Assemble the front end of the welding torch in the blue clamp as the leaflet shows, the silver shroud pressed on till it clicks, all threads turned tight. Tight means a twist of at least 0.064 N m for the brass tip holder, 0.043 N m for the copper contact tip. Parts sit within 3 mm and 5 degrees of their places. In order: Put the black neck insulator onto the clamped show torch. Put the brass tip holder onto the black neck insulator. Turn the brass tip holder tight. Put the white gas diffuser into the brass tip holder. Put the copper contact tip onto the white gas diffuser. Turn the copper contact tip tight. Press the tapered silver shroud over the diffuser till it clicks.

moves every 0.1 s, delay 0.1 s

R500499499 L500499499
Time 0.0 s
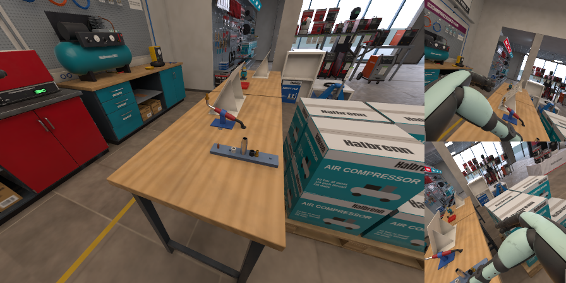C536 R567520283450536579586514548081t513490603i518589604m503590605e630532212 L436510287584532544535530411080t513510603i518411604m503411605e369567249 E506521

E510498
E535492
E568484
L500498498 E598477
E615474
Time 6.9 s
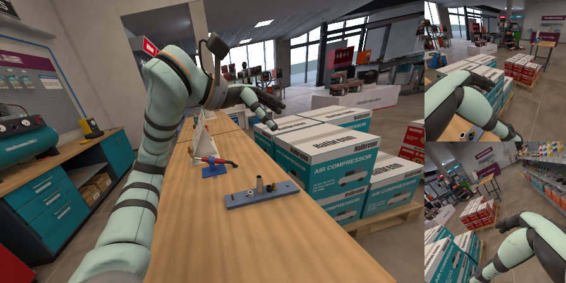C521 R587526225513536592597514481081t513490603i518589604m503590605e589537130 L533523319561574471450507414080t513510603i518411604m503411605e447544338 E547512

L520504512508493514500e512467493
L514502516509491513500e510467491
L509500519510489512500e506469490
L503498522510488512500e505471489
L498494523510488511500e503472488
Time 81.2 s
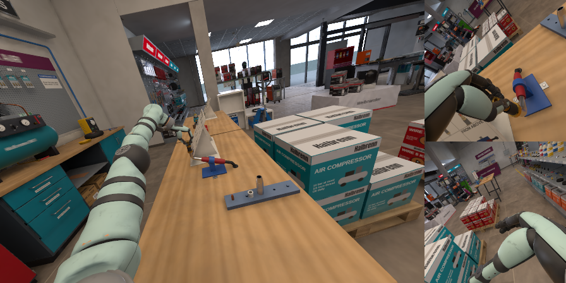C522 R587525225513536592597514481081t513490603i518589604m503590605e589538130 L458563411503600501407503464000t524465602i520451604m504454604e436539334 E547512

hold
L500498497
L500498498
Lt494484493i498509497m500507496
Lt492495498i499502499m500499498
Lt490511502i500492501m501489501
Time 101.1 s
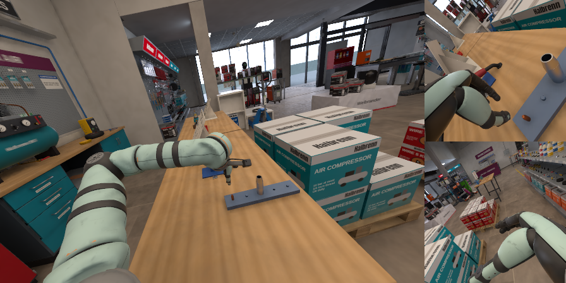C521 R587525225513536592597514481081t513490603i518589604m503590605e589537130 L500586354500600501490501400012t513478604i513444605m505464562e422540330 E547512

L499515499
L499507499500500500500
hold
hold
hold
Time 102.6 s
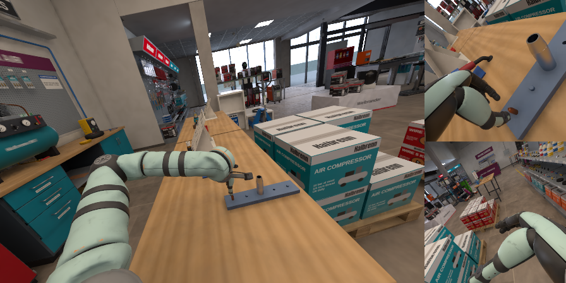C521 R587525225513536592597514481081t513490603i518589604m503590605e589538130 L500595355500600500489500401013t513479604i513443605m505463562e422542330 E547512

L499515499
L499512499
L499508499
L500505499
hold
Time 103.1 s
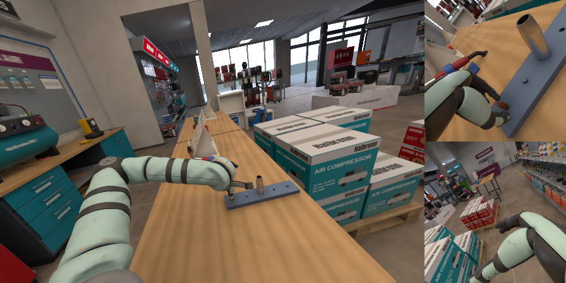C521 R587525225513536592597514481081t513490603i518589604m503590605e589538130 L500603354500600500489500401013t513479604i513443605m505463562e423544331 E547512

L499499500
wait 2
Lt500498500i500502500
Lt500496500i500504500
Lt500496500i500504500
Lt500496500i500504500
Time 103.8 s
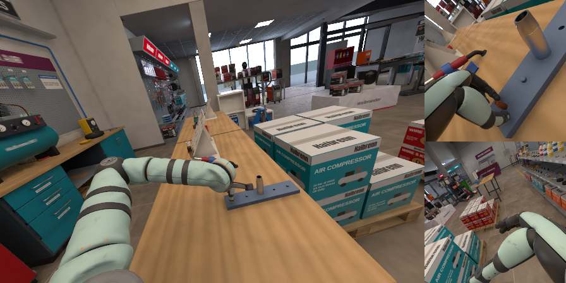C521 R587525225513536592597514481081t513490603i518589604m503590605e589538130 L500603355500600500489500401009t513476604i513446605m505463562e423544331 E547512

Lt500497500i500504500
Lt500497500i500504500
Lt500497500i500504500
Lt500496500i500503500
Lt500498500i500501500
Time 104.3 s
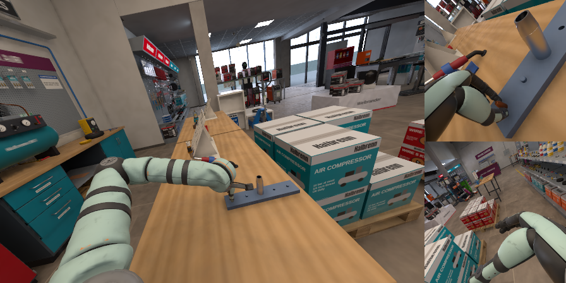C521 R587525225513536592597514481081t513490603i518589604m503590605e589538130 L500603355500600500489500401002t513472604i513451605m505463562e423544331 E547512

Lt500497499i501504499m500500499
Lt501493498i502508497m500500497
Lt500496499i501506498
Lt500495498i500506498m500500497
L499497499m500500497
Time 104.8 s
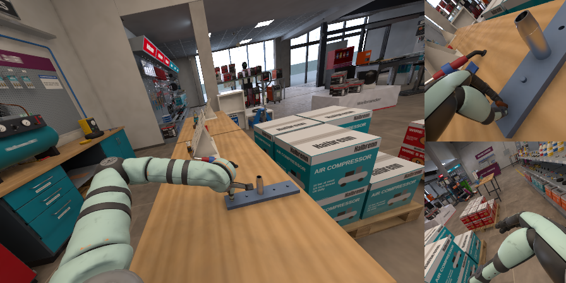C521 R587525225513536592597514481081t513490603i518589604m503590605e589538130 L500603355500600500489500401001t513471604i514453605m505463560e423544331 E547512

L499494499
L500489499i501506498m500500497
L500485499t501494499
L499481499m500500497
L499478499
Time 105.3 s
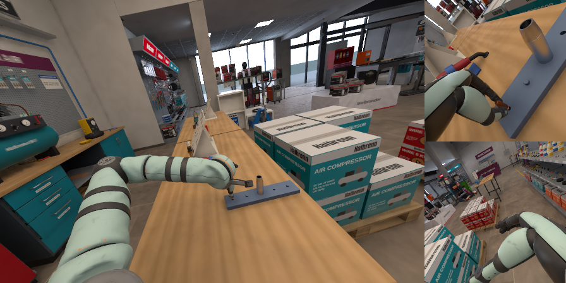C521 R587525225513536592597514481081t513490603i518589604m503590605e589538130 L500598354500600500489500401000t513471604i514453605m505463556e422542330 E547512

L500482499t501493498m500499498
L500488499i501507498
L499494499
L499497500m500500499
Lt500492498
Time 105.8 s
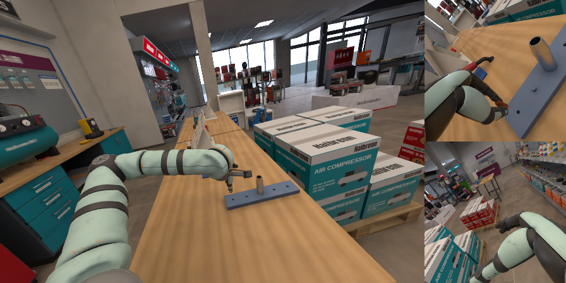C521 R587526225513536592597514481081t513490603i518589604m503590605e589538130 L500592354500600500489500401001t513471604i513453605m505462553e422541330 E547512

Li501508497
L499496499
L499487499500497500500t501492497
L498477501502494499500
L496468504505491497500
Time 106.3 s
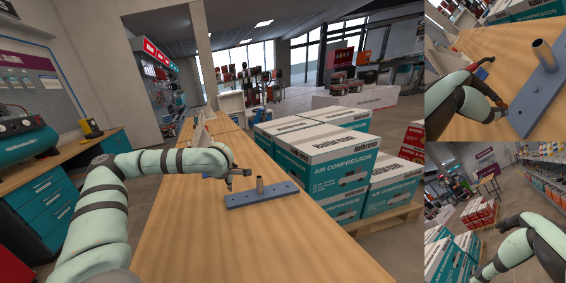C521 R587525225513536592597514481081t513490603i518589604m503590605e589538130 L499587355501600501494501400000t513470604i513453605m505462553e422540329 E547512

L493461507507488496500
L489462510510488495500t501491497i501509497
L487466513511488494500t501490497i502510496
L485467516511488494500
L482469520511488495500
